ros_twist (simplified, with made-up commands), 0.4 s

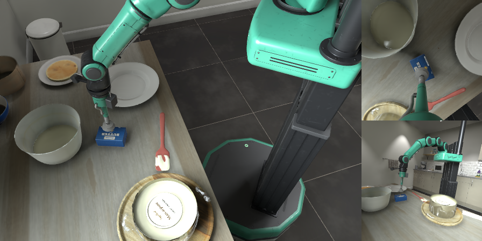R 531 331 82, 4 3 -100, 1 -100 -3, 40. Camera 54 778 870, 26 -57 -78, -91 -40 -1

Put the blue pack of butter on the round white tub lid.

twist: {linear: {x: 0.008, y: -0.006, z: -0.008}, angular: {x: 0.00, y: 0.00, z: -0.01}}
gripper: {position: 0.040}
